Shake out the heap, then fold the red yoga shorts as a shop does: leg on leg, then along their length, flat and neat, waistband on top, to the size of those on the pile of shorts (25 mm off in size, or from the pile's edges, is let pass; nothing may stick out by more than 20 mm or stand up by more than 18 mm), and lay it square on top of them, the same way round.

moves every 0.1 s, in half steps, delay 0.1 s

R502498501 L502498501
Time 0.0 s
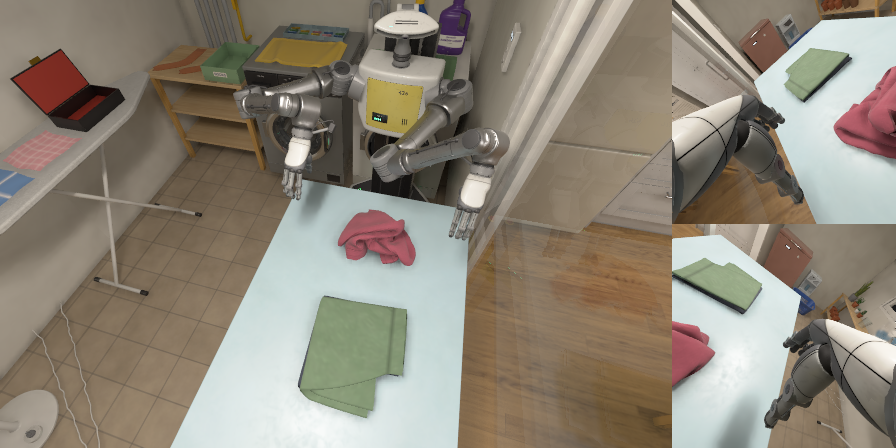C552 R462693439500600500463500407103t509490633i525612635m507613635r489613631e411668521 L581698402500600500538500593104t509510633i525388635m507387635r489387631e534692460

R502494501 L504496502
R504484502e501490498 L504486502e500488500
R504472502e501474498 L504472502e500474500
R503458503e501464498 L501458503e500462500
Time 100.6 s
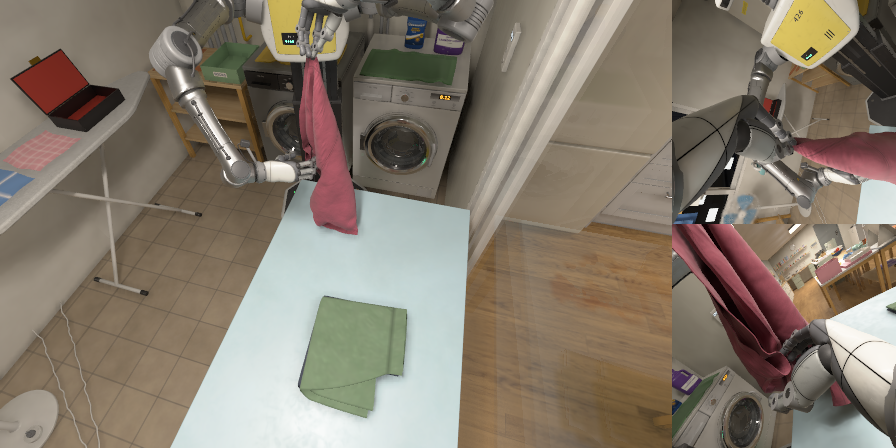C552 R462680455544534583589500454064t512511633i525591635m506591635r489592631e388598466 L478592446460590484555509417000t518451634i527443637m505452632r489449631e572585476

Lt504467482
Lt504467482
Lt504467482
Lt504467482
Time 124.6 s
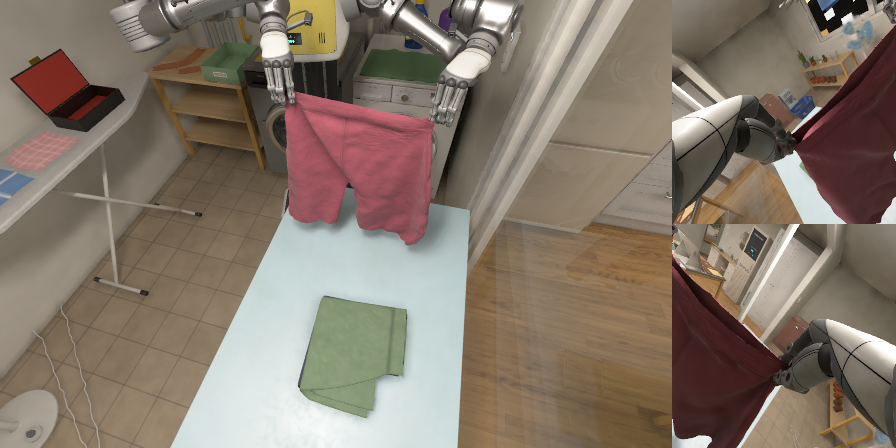C552 R461614435503595469507469405000t517542634i526555636m504552636r488551631e371583472 L550614409481595475559531575000t518451634i527442637m505452632r489449631e595631503

Rt505537481 Lt504468482
Rt505537481 Lt504468482
Rt505537481 Lt504468482
Rt505537481 Lt504468482
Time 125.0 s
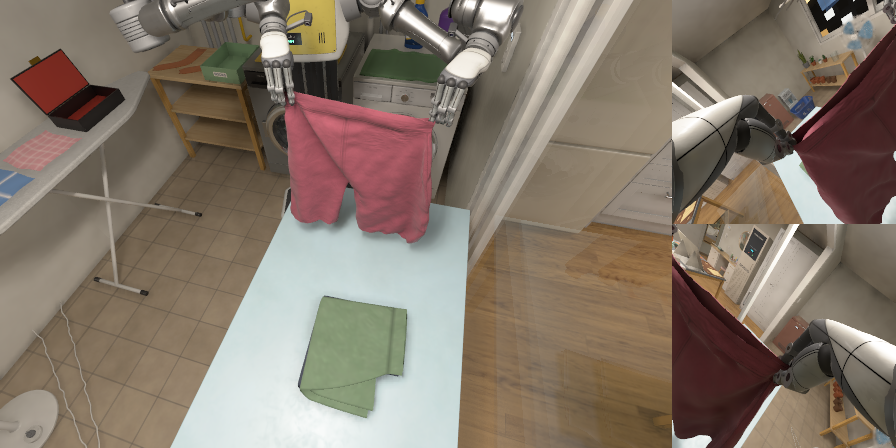C552 R461614435503595469507469405000t517542634i526555636m504552636r488551631e371583472 L550614409481595475559531575000t518451634i527442637m505452632r489449631e595631503

Rt505537481 Lt504468482
Rt505537481 Lt504468482
Rt505537481 Lt504468482
Rt505537481 Lt504468482
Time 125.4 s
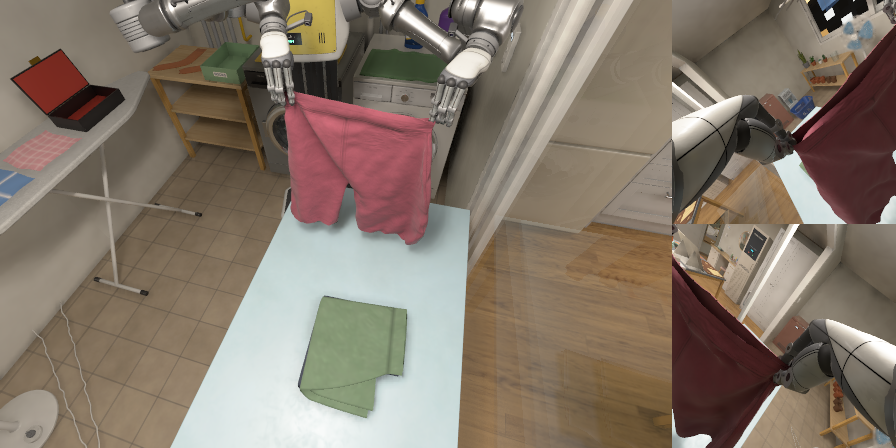C552 R461614435503595469507469405000t517542635i526555636m504552636r488551631e371583472 L550614409481595475559531575000t518451634i527442637m505452632r489449631e595631503

Rt505537481 Lt504468482
Rt505537481 Lt504468482
Rt505537481 Lt504468482
Rt505537481 Lt504468482
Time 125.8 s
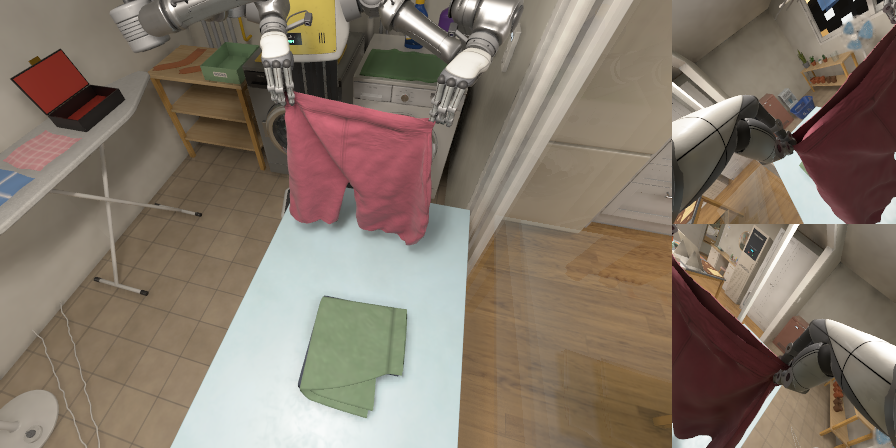C552 R461614435503595469507469405000t517542635i526555636m504552636r488551631e371583472 L550614409481595475559531575000t518451634i527442637m505452632r489449631e595631503

Rt505537481 Lt504468482
Rt505537481 Lt504468482
Rt505537481 Lt504468482
Rt505537481 Lt504468482
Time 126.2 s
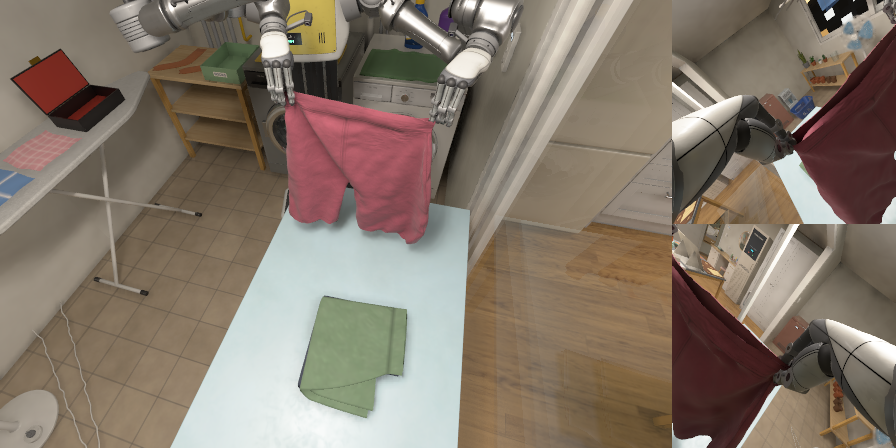C552 R461614435503595469507469405000t517542635i526555636m504552636r488551631e371583472 L550614409481595475559531575000t518451634i527442637m505452632r489449631e595631503

Rt505537481 Lt504468482
Rt505537481 Lt504468482
Rt505537481 Lt504468482
Rt505537481 Lt504468482
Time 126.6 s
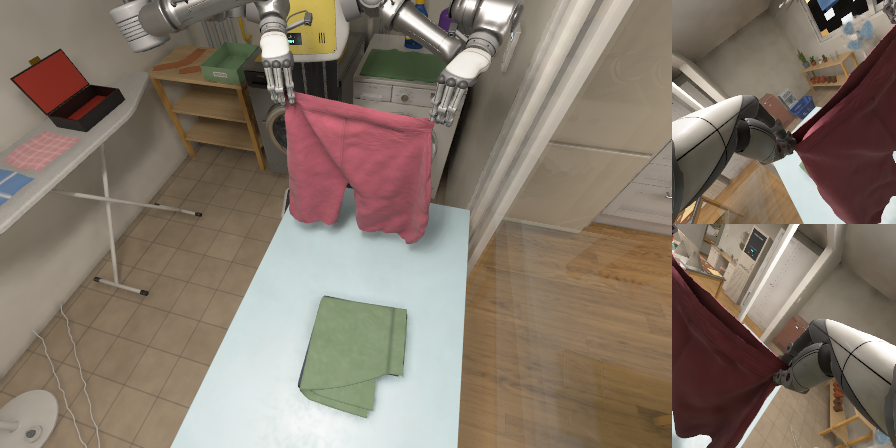C552 R461614435503595469507469405000t517542635i526555636m504552636r488551631e371583472 L550614409481595475559531575000t518451634i527442637m505452632r489449631e595631503

Rt505537481 Lt504468482
R497496503500504500500t505537481 L498496504t504468482
R494496504500512500500t505537481 L501496503t504468482
R489474495500516500500t505537481e514460502 L501474492t504468482
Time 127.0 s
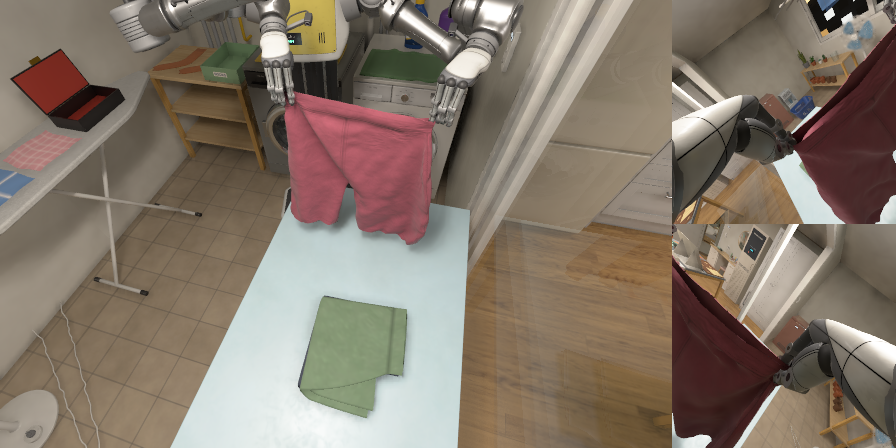C552 R461614434502595469506469405000t517542635i526555636m504552636r488551631e371583472 L550614409481595475559531575000t518451634i527442637m505452632r489449631e595631503

R484416470500512500500t505537481e504428512 L492416466t504467482
R487410475t505537481 L491408475t504468482
R502506538t505537481 L504504538t504468482
R511558563t505537481e513502495 L513558564t504468482
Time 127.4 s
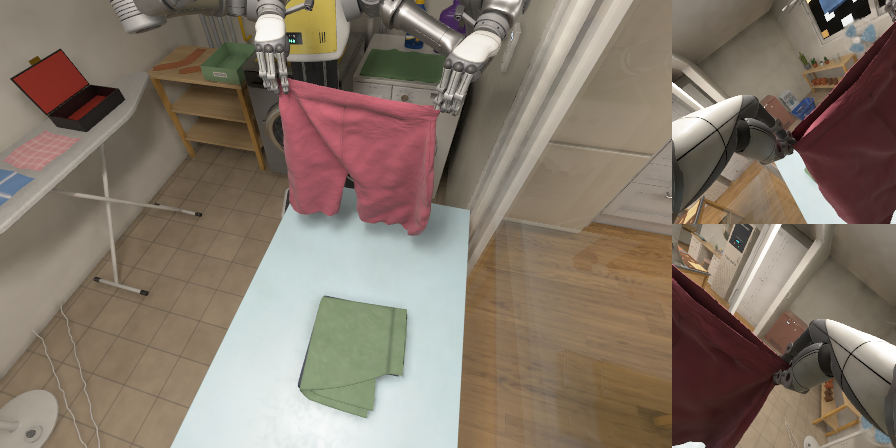C552 R459602430500595469498469405000t517542634i526555636m504553636r488551631e373572473 L549602404481595476559531575000t518451634i527442637m505452632r489449631e592621496

R500480500t505537481e495468511 L503482499t504468482
R488424456t505537481e486456518 L490428455t504468482
R492510508t505537481e500500500 L494510508t504468482
R501566546t505537481e512530488 L502568546t504468482
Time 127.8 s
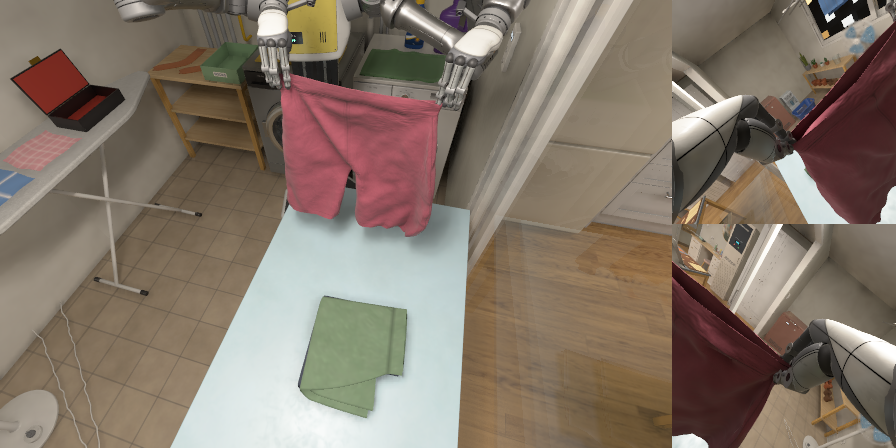C552 R461601432499595469498469405000t517542634i526555636m504553636r488551631e373567475 L550601406480595475559532575000t518451634i527442637m505452632r489449631e593621496

R498484495t505537481 L499488497t504468482
R491426459t505537481 L494428463t504468482
R495508511t505537481 L500506515t504468482e500512506
R505580556t505537481 L507580557t504468482
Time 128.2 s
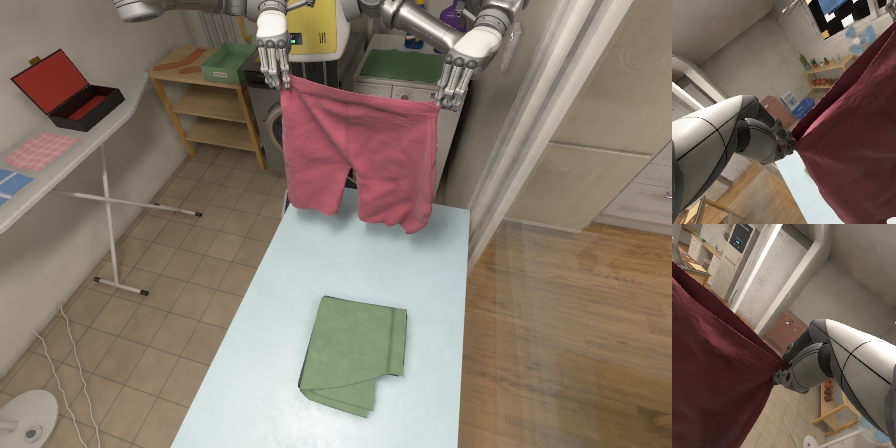C552 R460601432499595469498469405000t517542634i526555636m504553636r488551631e373567475 L550601406480595475559532575000t518451634i527442637m505453632r489449631e593621497

R503534519t505537481 L505538519t504468482
R494478474t505537481 L497484475t504468482
R486502477t505537481 L491504481t504468482
R489538500t505537481 L492540503t504468482
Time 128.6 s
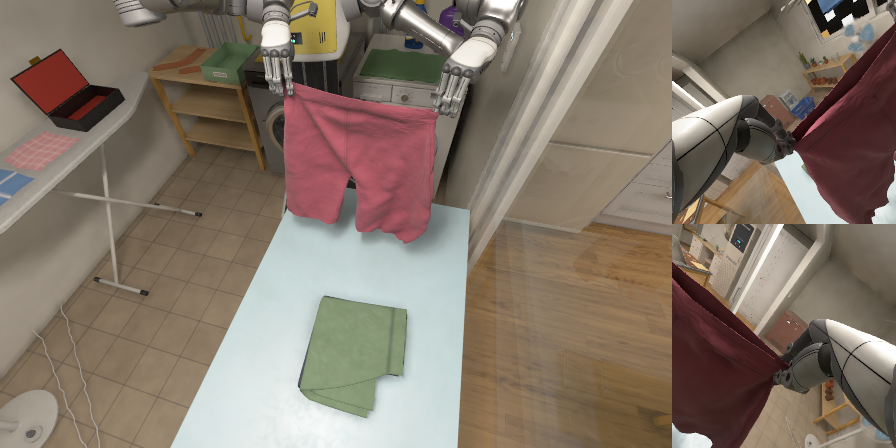C552 R461609435500595469498469405000t517542634i526555636m504553636r488551631e373570474 L551608409480595475559532575000t518451634i527442637m505453632r489449631e595627501

R496530509t505537481 L499532513t504468482
Rt505537481 Lt504468482
Rt505537481 Lt504468482
Rt505537481 Lt504468482
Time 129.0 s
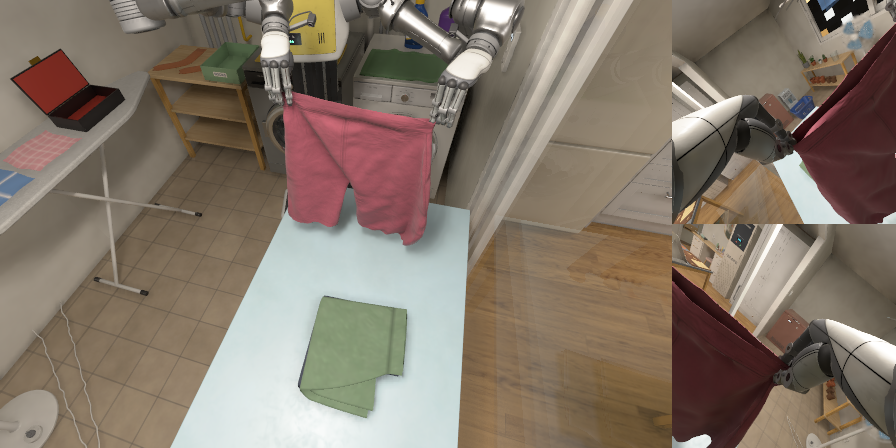C552 R460614435500595469498469405000t517542634i526555636m504553636r488551631e373573473 L550614409481595476559531575000t518451633i527442637m505453632r489449631e595630503

R495498502t505537481 Lt504468482
Rt505537481 Lt504468482
Rt505537481 Lt504468482
Rt505537481 Lt504468482
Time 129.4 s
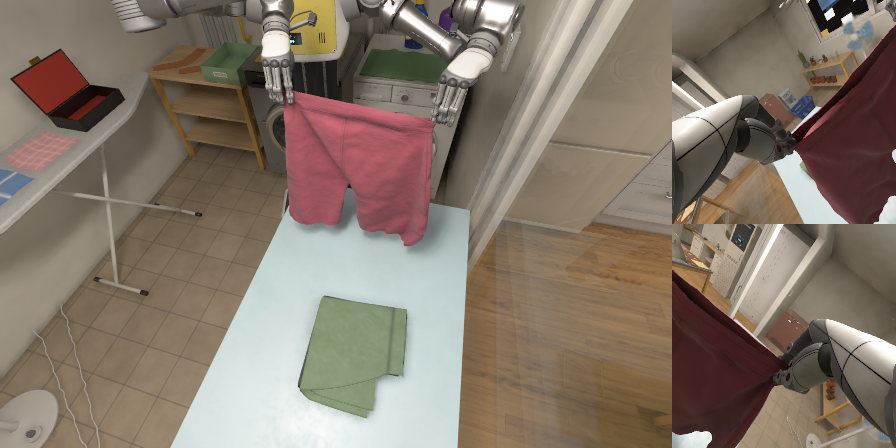C552 R460614435500595469498469405000t517542634i526555636m504553636r488551631e373573473 L550614409481595475559531575000t518451633i527442637m505453632r489449631e595630503

Rt505537481 Lt504468482
Rt505537481 Lt504468482
Rt505537481 Lt504468482
Rt505537481 Lt504468482
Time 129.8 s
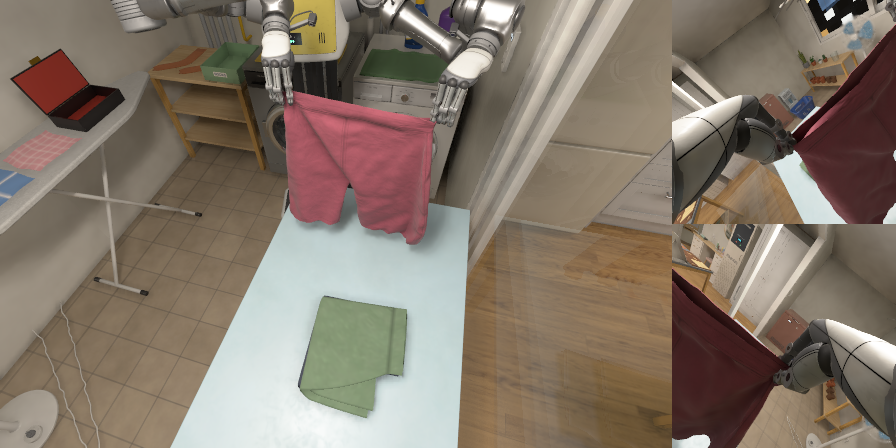C552 R461614435500595469498469405000t517542634i526555636m504553636r488551631e373573473 L550614409481595475559531575000t518451633i527442637m505453632r489449631e595630503

Rt505537481 Lt504468482
Rt505537481 Lt504468482
Rt505537481 Lt504468482
Rt505537481 Lt504468482
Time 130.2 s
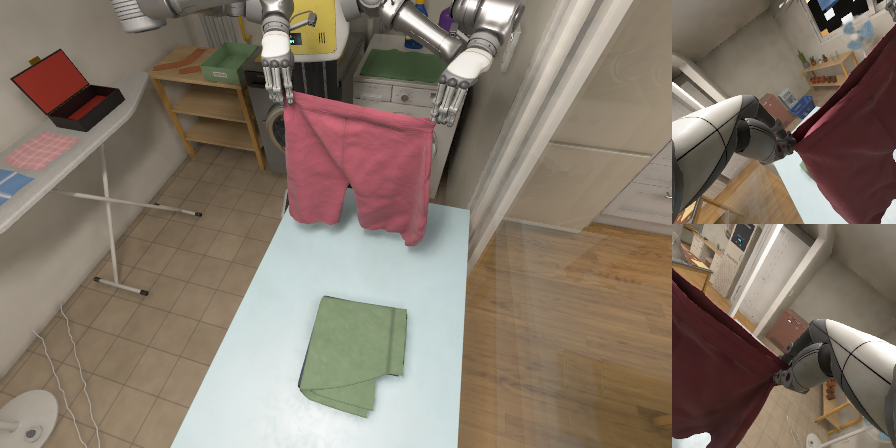C552 R460614435500595469498469405000t517542634i526555636m504553636r488551631e373573473 L550614409481595475559531575000t518451633i527442637m505453632r489449631e595630503

Rt505537481 Lt504468482
Rt505537481 Lt504468482
Rt505537481 Lt504468482
Rt505537481 Lt504468482
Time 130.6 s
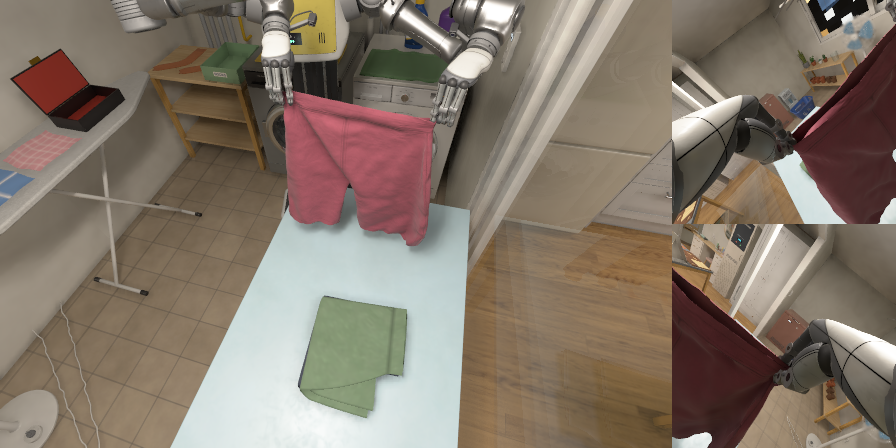C552 R460614435500595469498469405000t517542634i526555636m504553636r488551631e373573473 L550614409481595475559531575000t518451633i527442637m505453632r489449631e595630503

Rt505537481 Lt504468482
Rt505537481 Lt504468482
Rt505537481 Lt504468482
Rt505537481 Lt504468482
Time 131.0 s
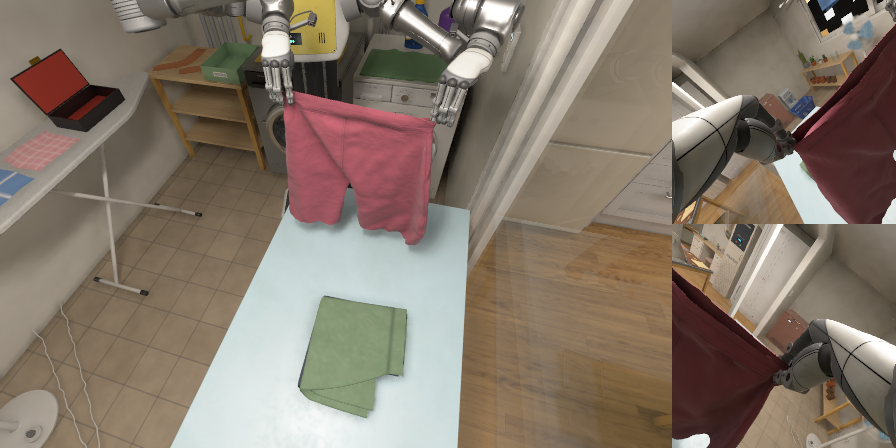C552 R460614435500595469498469405000t517542634i526555636m504553636r488551631e373573473 L550614409481595475559531575000t518451633i527442637m505453632r489449631e595630503

Rt505537481 Lt504468482
Rt505537481 Lt504468482
Rt505537481 Lt504468482
Rt505537481 Lt504468482
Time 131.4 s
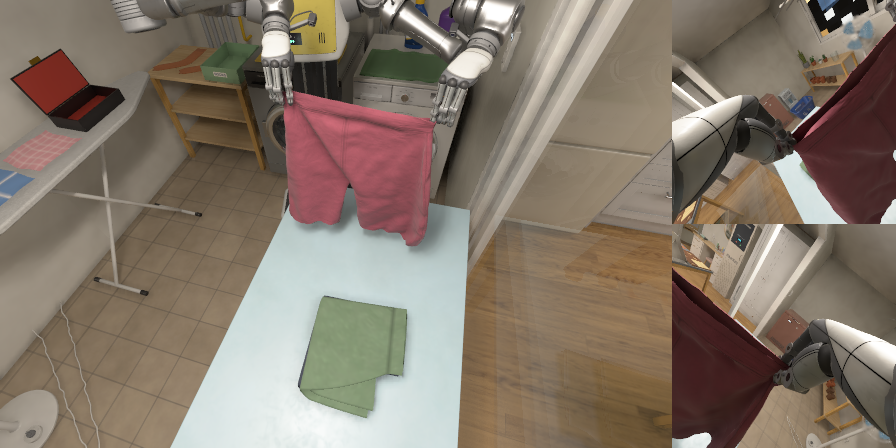C552 R460614435500595469498469405000t517542634i526555636m504553636r488551631e373573473 L550614409481595475559531575000t518451633i527442637m505453632r489449631e595630503

Rt505537481 Lt504468482
Rt505537481 Lt504468482
Rt505537481 Lt504468482
Rt505537481 Lt504468482
Rt505537481 Lt504468482
Rt505537481 Lt504468482
Rt505537481 Lt504468482
Rt505537481 Lt504468482
Rt505537481 Lt504468482
Rt505537481 Lt504468482
Rt505537481 Lt504468482
Rt505537481 Lt504468482
R498496506t505537481 L500496506t504468482
R512500539508494501500t505537481 L515500543502500496500t504468482
R531504587518488503500t505537481 L532504589504502495500t504468482
R545506616523484503500t505537481 L545508620507502494500t504468482
R548506624524484504500t505537481e549476492 L551508629509502495500t504468482e546510588
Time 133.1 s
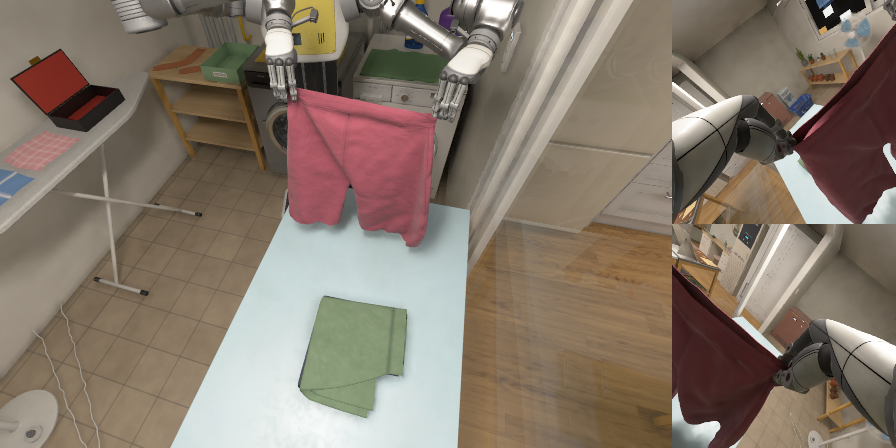C552 R463615443500597475503475403000t517542634i526555636m504553636r488551631e376572472 L553615417482596477559529575000t518451633i527442637m505453632r489449631e599631510

R547508621526484504500t505537481e554468494 L548508626509504493500t504468482e538510587
R545508616527484503500t505537481e558456500 L544510620509504493500t504468482e533508587
R543510615527484503500t505537481e562470497 L544510620511504494500t504468482e528508589
R543510617527484503500t505537481 L543510622511504494500t504468482e524510590
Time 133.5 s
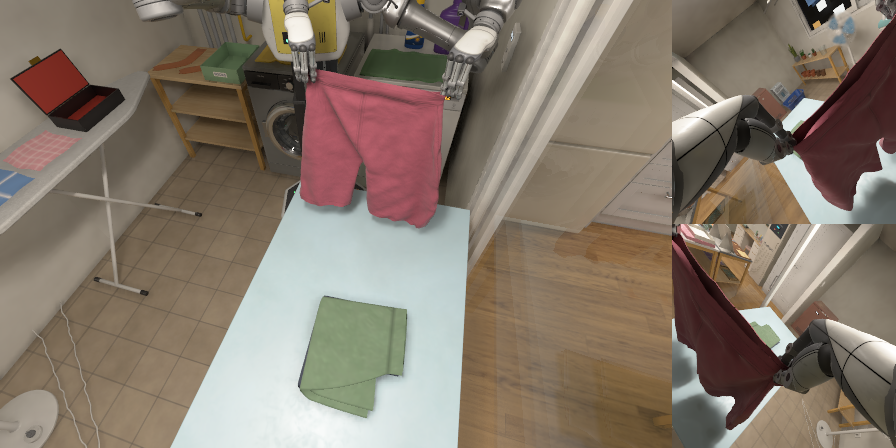C552 R474617469500600492514492401000t517542634i526555636m504553636r488551631e388565471 L564617443486597481562524575000t518451633i527442637m505453632r489449631e608634530

R546510619527484503500t505537481 L545508622509504493500t504468482e515514584
R545512616526484504500t505537481 L546510619509504493500t504468482e508520581
R531538582518488503500t505537481 L532536585509502495500t504468482e495534565
R511570535t505537481i494478489 L513570538t504468482
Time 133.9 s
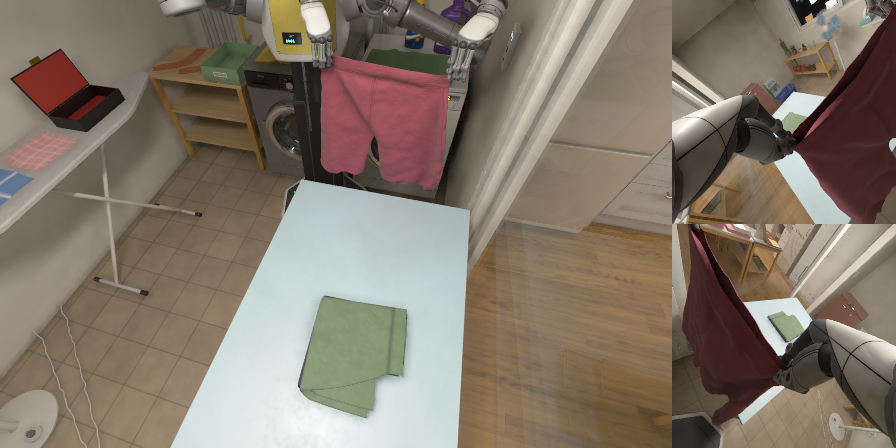C552 R484620493497600509525510404000t517542634i526555636m504553636r488551631e404564470 L574620467490599486564517575000t518450633i527442637m505453631r489449631e611638548

R496590505t505536481 L498590506t504468482
R493594497t505536481 L493594497t504468482
R496594500t505536481 L496594500t504468482
R498592506t505536481 L500590506t504468482e465558533
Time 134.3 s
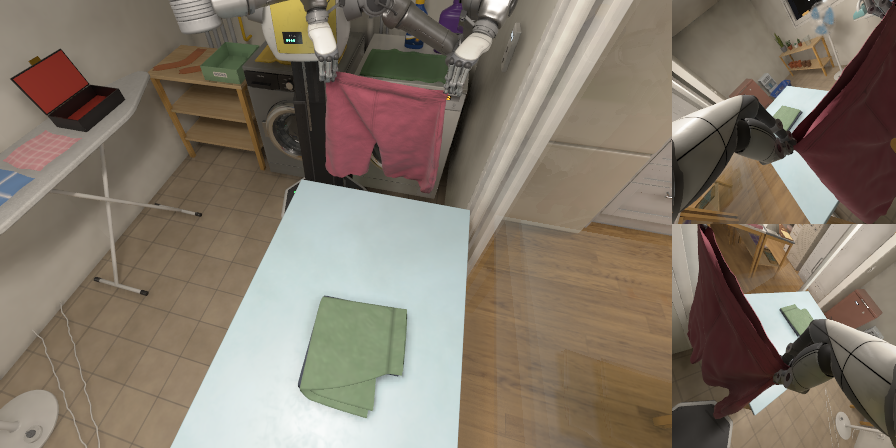C552 R486637497496599513527513405000t517542634i525555636m504553636r488551631e409574467 L575637472490599489564515575000t518450633i528442637m505453631r489449631e606650557

R500562506t505536481 L501560509t504468482
R498526506t505536481 L500522506t504468482
Rt505536481 Lt504468482
Rt505536481 L497496501t504468482
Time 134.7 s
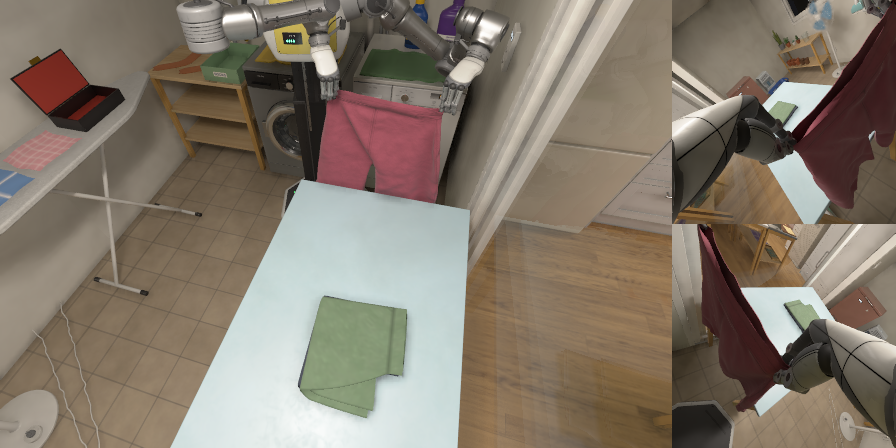C552 R486650498496599513527514405000t517542634i525555636m504553636r488551631e412583465 L576650472490599489564515575000t518450633i527442637m505453631r489449631e601658563

Rt505536481 Lt504468482
Rt505536481 Lt504468482
Rt505536481 Lt504468482
Rt505536481 Lt504468482
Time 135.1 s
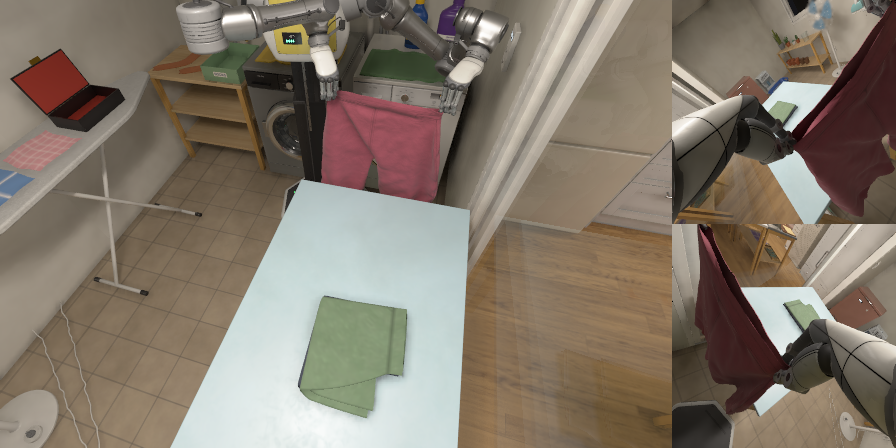C552 R486650498496599513527513405000t517542634i525555636m504553636r488551631e412583465 L575651472491599489565514575000t518450633i528442637m505453631r489449631e601658563

Rt505536481 Lt504468482
Rt505536481 Lt504468482
Rt505536481 Lt504468482
Rt505536481 Lt504468482
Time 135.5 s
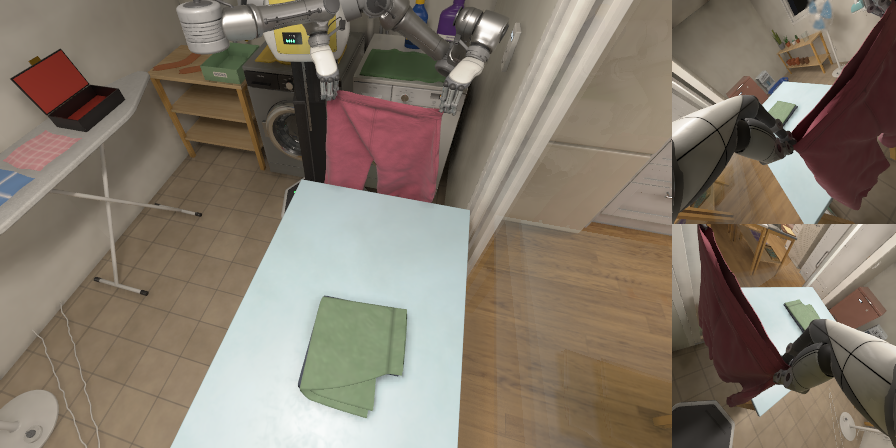C552 R486650498496599513527513405000t517542634i525555636m504553636r488551631e412583465 L575651472491599489565514575000t518450633i528442637m505453631r489449631e601658563

Rt505536481 Lt504468482
Rt505536481 Lt504468482
Rt505536481 Lt504468482
Rt505536481 Lt504468482
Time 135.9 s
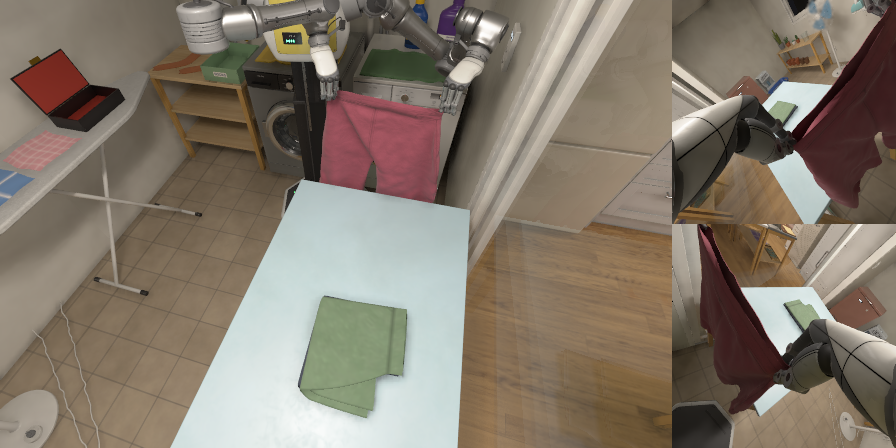C552 R486650498496599513527513405000t517542634i525555636m504553636r488551631e412583465 L575651472491599489565514575000t518450633i528442637m505453631r489449631e601658563

Rt505536481 Lt504468482
Rt505536481 Lt504468482
Rt505536481 Lt504468482
Rt505536481 Lt504468482
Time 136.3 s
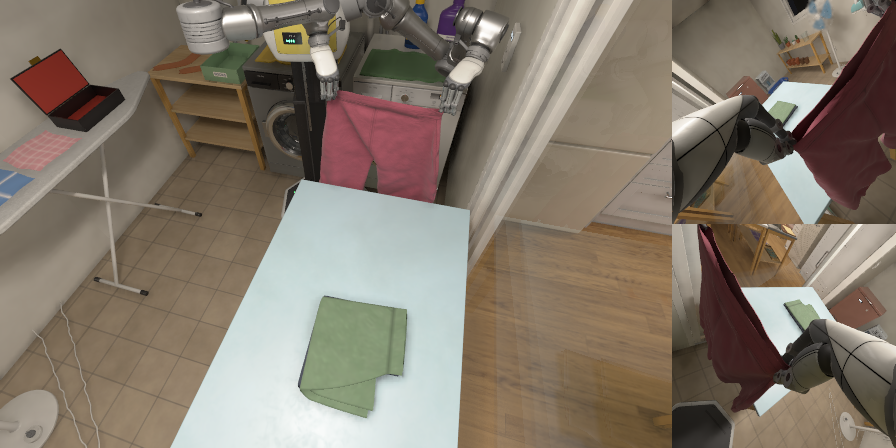C552 R486650498496599513527513405000t517542634i525555636m504553636r488551631e412583465 L575651472491599489565514575000t518450633i528442637m505453631r489449631e601658563

Rt505536481 Lt504468482
Rt505536481 Lt504468482
Rt505536481 Lt504468482
Rt505536481 Lt504468482
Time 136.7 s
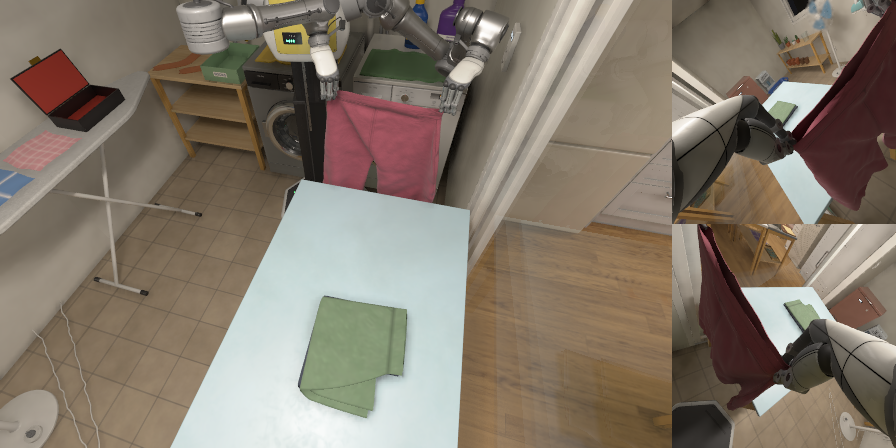C552 R486650498496599513527513405000t517542634i525555636m504553636r488551631e412583465 L575651472491599489565514575000t518450633i528442637m505453631r489449631e601658563

Rt505536481 Lt504468482
Rt505536481 Lt504468482
Rt505536481 Lt504468482
Rt505536481 Lt504468482
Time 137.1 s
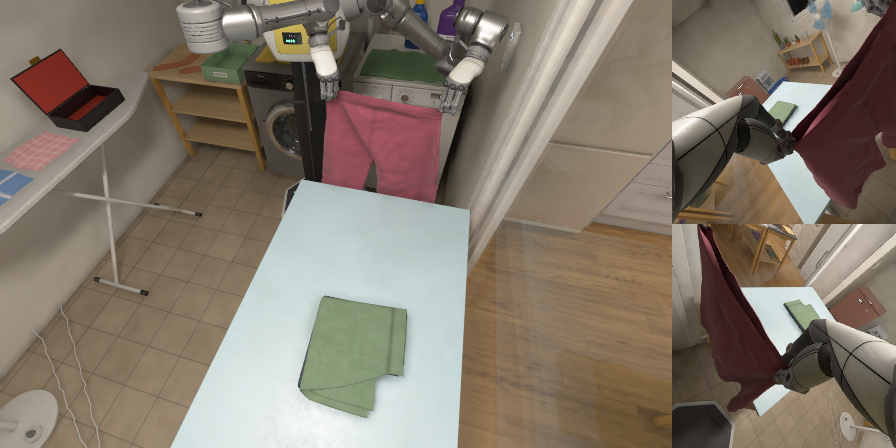C552 R486650498496599513527513405000t517542634i525555636m504553636r488551631e412583465 L575651472491599489565514575000t518450633i528442637m505453631r489449631e601658563

Rt505536481 Lt504468482
Rt505536481 Lt504468482
R497500501t505536481 L497496501t504468482
R497506501t505536481e496512500 L497504501t504468482e502508494
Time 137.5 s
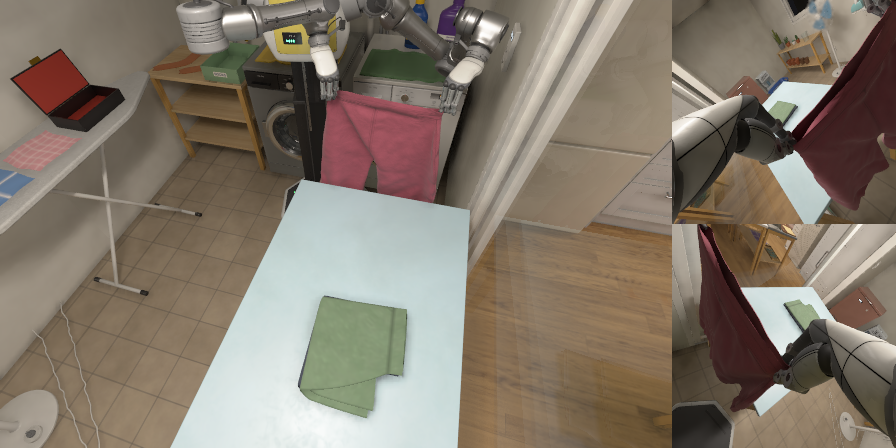C552 R486650498496599513527513405000t517542634i525555636m504553636r488551631e412583465 L575651472491599489565514575000t518450633i528442637m505453631r489449631e601658563

R496518500t505536481e496524500 L499516502t504468482e502520494
R496530500t505536481e496534500 L499526502t504468482e502532496
R497540501t505536481e496542498 L499536502t504468482e499538497
R497550501t505536481e498550499 L499546502t504468482e497544501
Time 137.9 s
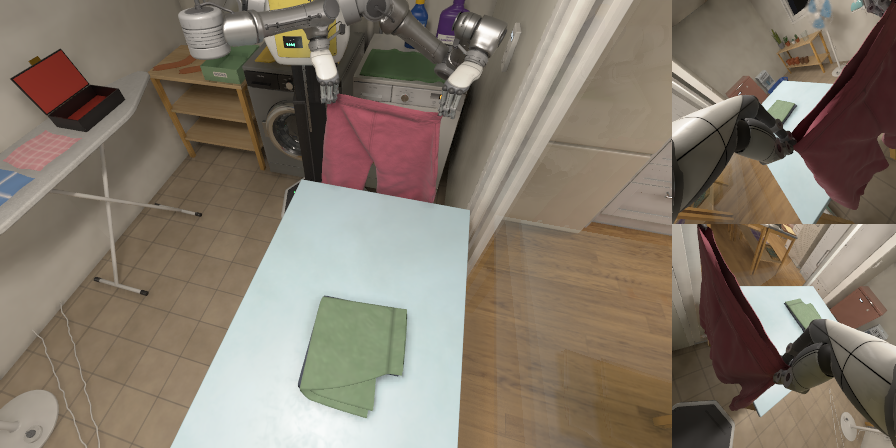C552 R486654498496599513527513405000t517542634i525555636m504553636r488551631e411587465 L575655472491599489565514575000t518450633i528442637m505453631r489449631e601662562

R497550501t505536481e498550499 L498546504t504468482e498544499
R497546501t505536481e498546499 L497542503t504468482e499544497
R497542503t505536481e496544500 L497538501t504468482e502542496
R495542502t505536481e496544500 L499538502t504468482e502542494
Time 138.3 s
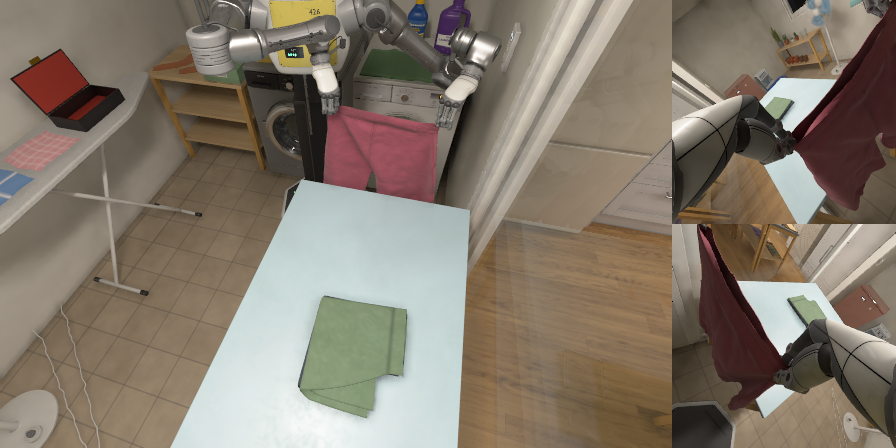C552 R486665498496599513527513405000t517542634i525555636m504553636r488551631e412597465 L575665472491599489564514575000t518450633i528442637m505453631r489449631e600672563

R496542500t505536481e496544500 L499538502t504468482e502542494
R497542501t505536481e496544500 L499538502t504468482e502542496
R497542501t505536481e496546498 L497538501t504468482e502542496
R497542501t505536481e496546498 L497538501t504468482e502542496
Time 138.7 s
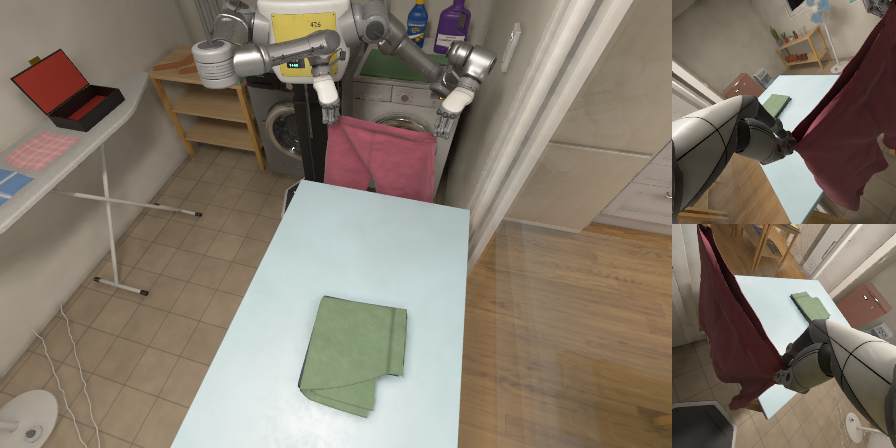C552 R486675498496599513527513405000t517542634i525555636m504553636r488551631e412607465 L575675472491599489564514575000t518450633i528442637m505453631r489449631e600681563

R497540501t505536481e496544500 L499538502t504468482e502540496
R497540501t505536481e496542500 L499536502t504468482e502540496
R497538503t505536481e496542500 L498536504t504468482e502540494
R497540503t505536481e496544500 L497538503t504468482e502542496
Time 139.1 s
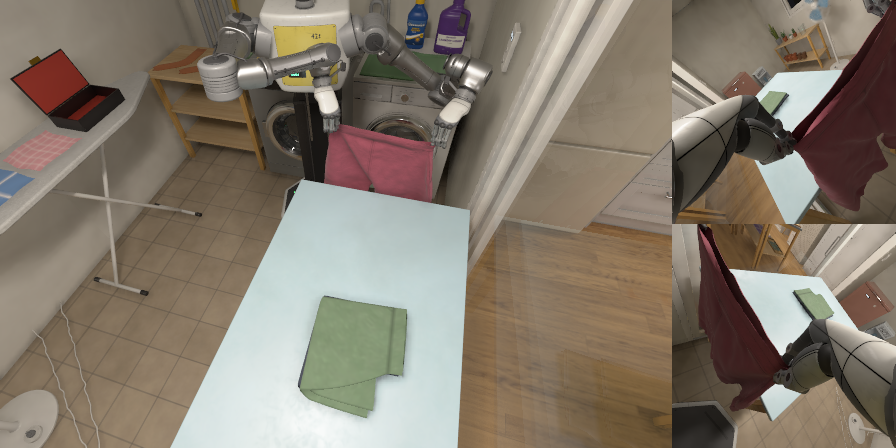C552 R486684498496599513527513405000t517542634i525555636m504553636r488551631e412616465 L576684472491599489564514575000t518450633i528442637m505453631r489449631e600691563

R496542500t505536481e496544500 L497540501t504468482e502542496
R496542500t505536481e496544500 L499538502t504468482e502540494
R497538501t505536481e496542500 L499534502t504468482e503540493
R497530501t505536481e496538500 L499526502t504468482e506536490
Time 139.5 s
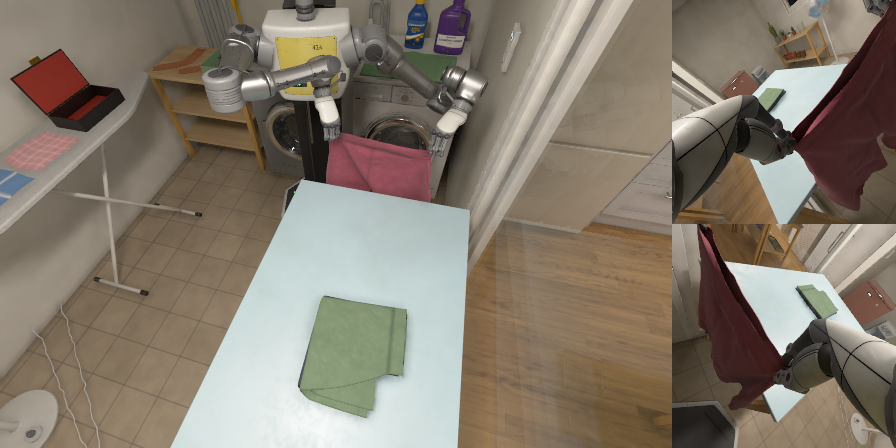C552 R486693498496599513527513405000t517542634i525555636m504553636r488551631e412625465 L575693472491599489564514575000t518450633i528442637m505453631r489449631e600700563

R497520501t505536481e496526500 L499516502t504468482e506524492
Rt505536481 Lt504468482
Rt505536481 Lt504468482
Rt505536481 Lt504468482
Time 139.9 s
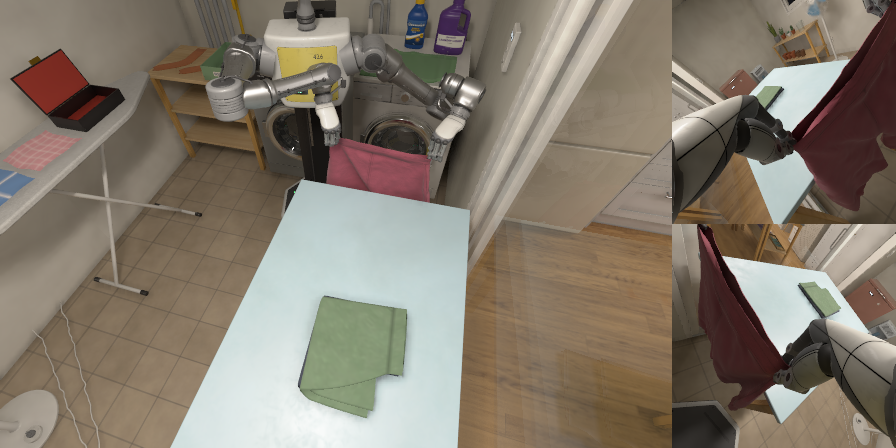C552 R486698498496599513527513405000t517542634i525555636m504553636r488551631e412630465 L575698472491599489565514575000t518450633i528442637m505453631r489449631e601706562

Rt505536481 Lt504468482
Rt505536481 Lt504468482
Rt505536481 Lt504468482
R495500491t505536481 L497496492t504468482
R491502479t505536481 L493498480t504468482
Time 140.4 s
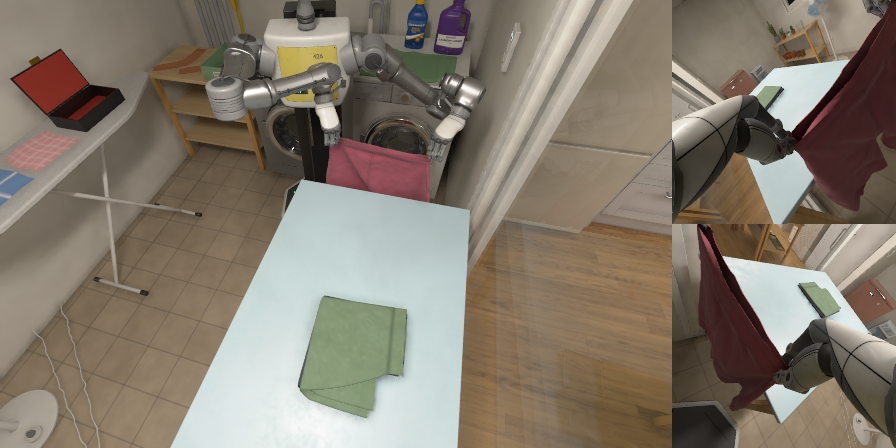C552 R486698498496599513527513405000t517542634i525555636m504553636r488551631e411630465 L575698472491599489565514575000t518450633i528442637m505453631r489449631e601705562

R488504467t505536481 L490500468497500501500t504468482
R486504462498500499500t505536481 L487502462t504468482
R483504456t505536481 L487502458497500501500t504468482
R484506455498500499500t505536481 L486502455497500501500t504468482
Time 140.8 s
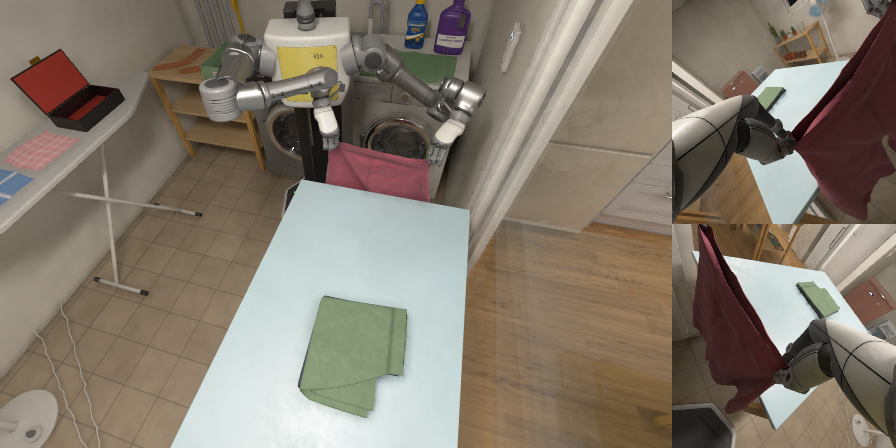C552 R484699492496599513527513405000t517542634i525555636m504553636r488551631e406631465 L574699466490599489565515575000t518450633i528442637m505453631r489449631e601705558

R481508451496500498500t505536481 L485502453497500501500t504468482
R480508449t505536481 L486504451496500500500t504468482e489506454
R481508447496500498500t505536481 L485506448495500502500t504468482
R481510442t505536481 L482506443t504468482
